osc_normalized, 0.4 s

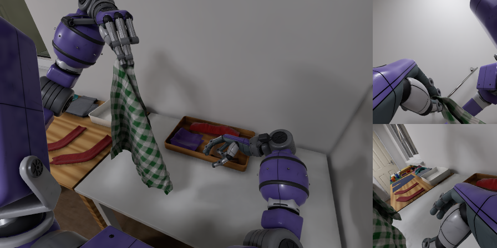R 525 -198 972, -60 60 -53, 71 70 0, 45, tips 15 17 124, 24 77 126, 7 77 125, -10 41 66. L 409 -26 1322, -33 -52 -79, 42 67 -61, 0, tips 15 -39 125, 23 -49 125, 8 -49 126, -10 -43 56. Base. Camera 84 -318 1468, 71 34 -61, 41 -91 -3

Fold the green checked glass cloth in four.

[0.000, 0.000, 0.000, 0.000, 0.000, 0.000, 0.06, 0.000, 0.000, 0.000, 0.000, 0.000, 0.000, 0.000, 0.000, 0.000, 0.000, 0.000, 0.000, 0.000, 0.000, 0.000, 0.000, 0.000, 0.000, 1.00, 0.000, 0.000, 0.000, 0.000, 0.000, 0.000, 0.000, 0.000, 0.000, 0.000, 0.000, 0.000, 0.000, 0.000, 0.000]
